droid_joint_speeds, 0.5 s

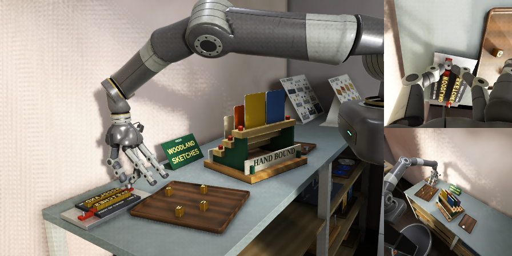R joints -12 76 -49 58 30 78 141, 765 -120 941, -1 0 -100, -97 26 1, 13, tips 0 -19 176, 30 125 157, 0 17 178, -30 124 157. Torso joints 899. Base. Camera 293 763 1297, 27 -94 -21, -96 -26 -5

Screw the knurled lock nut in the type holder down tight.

[0.10, -0.11, 0.30, 0.03, -0.29, -0.15, -1.26, 0.91, 0.000, 0.000, 0.000, 0.000, 0.000, 0.000, 0.000, 0.000, 0.000, 0.000, 0.000, 0.000, 0.000, 0.000, 0.000, 0.000]
